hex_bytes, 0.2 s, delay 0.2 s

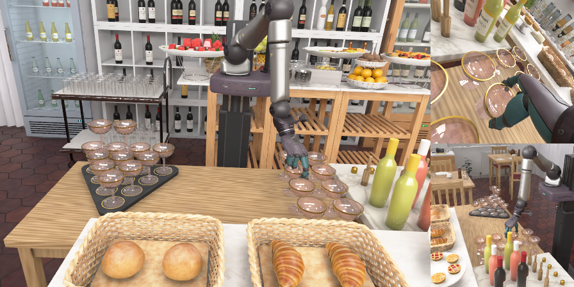R 319 543 1047, 0 100 0, 45 0 -89, 81, tips 15 -2 125, 23 99 126, 7 90 125, -10 40 63, -21 39 56. Base. Camera 639, 1 39 92, 100 -4 0

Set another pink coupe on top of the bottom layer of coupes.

6CA70873E8017FE8CC5078008008008008008008008008008018007DF7FA7F77EE800800800
